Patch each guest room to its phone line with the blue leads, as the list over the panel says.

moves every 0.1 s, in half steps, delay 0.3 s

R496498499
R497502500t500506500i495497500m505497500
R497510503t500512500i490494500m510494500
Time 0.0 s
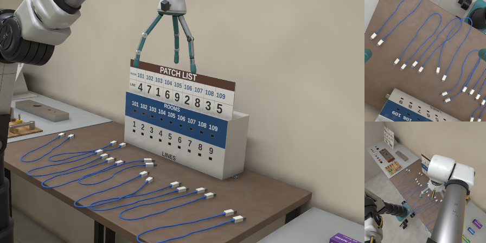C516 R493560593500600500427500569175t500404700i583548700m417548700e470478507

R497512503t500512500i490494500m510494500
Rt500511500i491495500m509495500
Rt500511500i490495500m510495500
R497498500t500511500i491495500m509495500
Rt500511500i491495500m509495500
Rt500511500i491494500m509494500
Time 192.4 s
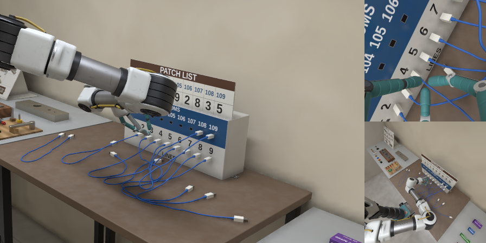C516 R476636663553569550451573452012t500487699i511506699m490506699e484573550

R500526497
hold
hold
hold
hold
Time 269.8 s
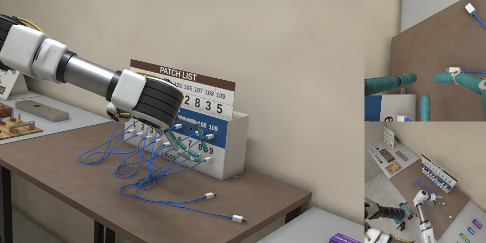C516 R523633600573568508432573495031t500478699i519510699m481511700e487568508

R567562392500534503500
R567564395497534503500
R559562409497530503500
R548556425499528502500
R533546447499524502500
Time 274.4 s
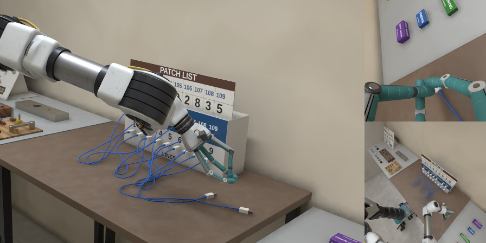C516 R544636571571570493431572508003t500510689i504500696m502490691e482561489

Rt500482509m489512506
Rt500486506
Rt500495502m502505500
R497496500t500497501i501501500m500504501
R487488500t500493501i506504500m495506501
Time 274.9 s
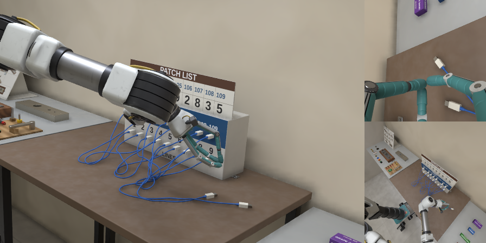C516 R535631586572569506431573496005t500493698i509504700m490501699e484561494

R476476498t500488500i510506500m490506500
R468470498
R467468496
R474476497m498501500
R483484499
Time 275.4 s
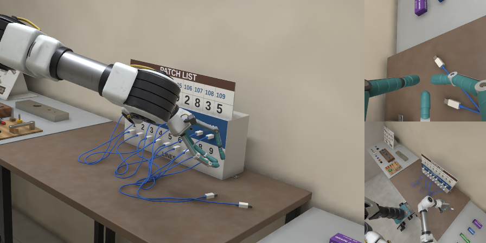C516 R533629586572569506431572496025t500481699i516509700m484509700e484561493

hold
hold
hold
R507508501500504500500
R517520501500508500500
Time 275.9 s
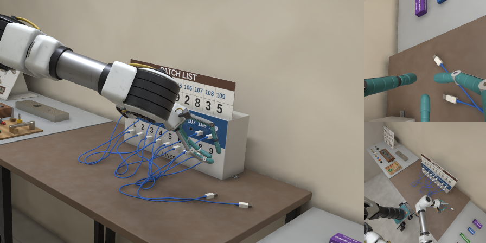C516 R530626586572569506431572496031t500478699i518511700m481511699e484560493

R533540501499512502500
R544556500499514502500
R557572497499514502500
R565582496500516500500
R572588497500516500500
R571590498499518502500
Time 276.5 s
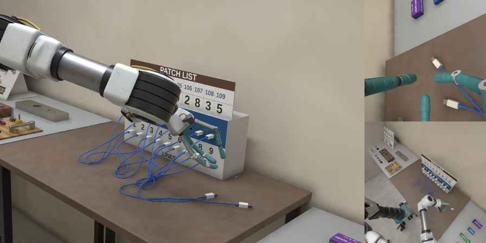C516 R534631586572569502431572500031t500478699i518511700m481511699e485562496

R564580498499516502500
R551568498500514503500e503524541
R538548497502512501500
R526532500500510500500
R513518500
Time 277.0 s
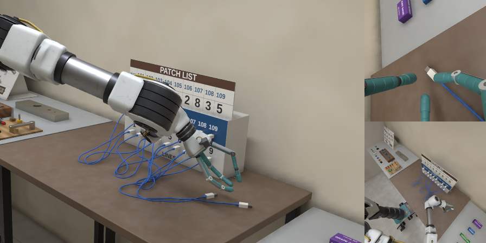C516 R549650585571570492430571507031t500478699i518511700m481511699e486569504

hold
hold
hold
R504502498
R510510498
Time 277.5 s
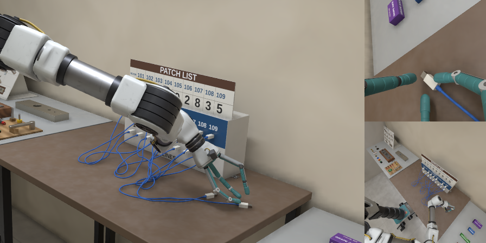C516 R555657584570571488430571512031t500478699i518511700m481511699e486572510

R511516496
R505518497
R501516498
R497512500
hold
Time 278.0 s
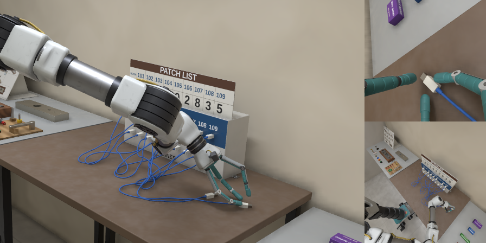C516 R556659584570571488430571512031t500478699i518511700m481511699e486573510

R497500500
hold
Ri501501500
hold
hold
R497500500502502501500t500505500i495497500m505498500
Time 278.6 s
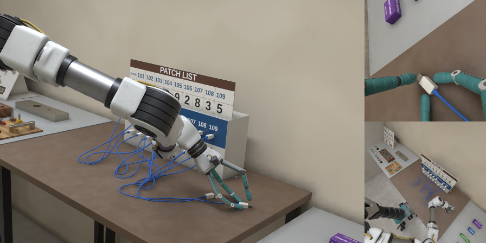C516 R556662584570571488430571512031t500478699i519510700m481510699e485574511

Rt500511500i490494500m510495500
R497500500t500507500i494497500m506497500
Rt500505499i493496498m507496498
Rt500508496i486493494m513493494
Rt500514494i478489490m521488490
Rt500512495i478490490m522489490
Rt500508497m522491491
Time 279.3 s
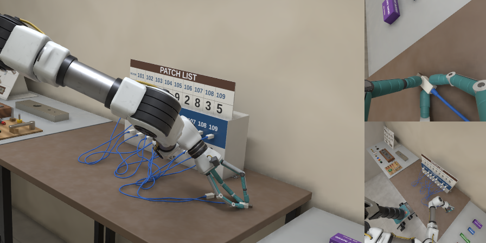C516 R556662584569571488430570513013t500488699i512505699m488506699e485574511

R497490500
R497478500i478492491m522492491
R497456500501496498500
R497432497500488497500t500506498i478493491
R490408502500480497500m523493491
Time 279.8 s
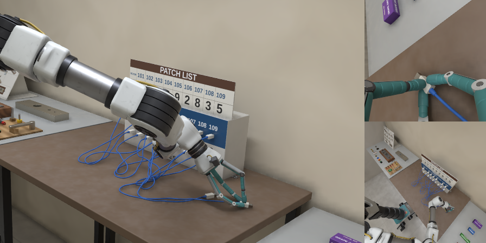C516 R556662584569571488430570513006t500495696i511502698m489503698e485574511

R481386510500472497500
R466380529500468497500
R448388551500464497500
R433406569500464497500i477493491e502470481
R422424583503464497500e504480498
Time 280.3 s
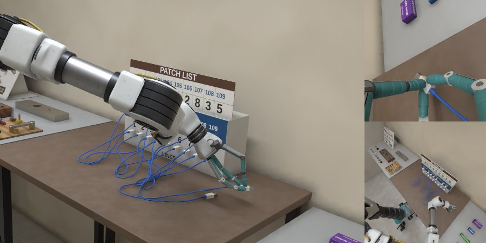C516 R555646585571570496430571505006t500495696i511502698m489503698e486568504

R415434588503464497500i477494490e506482508
R413440591503464497500m524493490
R412444593500464497500
R412452593500462497500m524494490
R411462597500462497500
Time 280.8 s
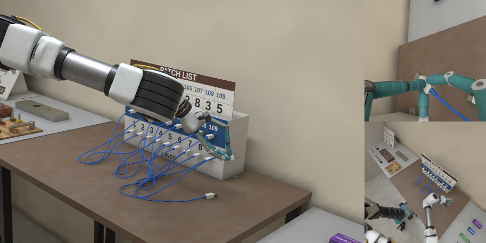C516 R542629601571569515432573488006t500495696i511503698m489503698e486562501

R411472597501462496500i476494490
R408478601503464497500
R408482601503464497500t500505498
R411488603503464497500i476495490e507506555
R420498605501462498500
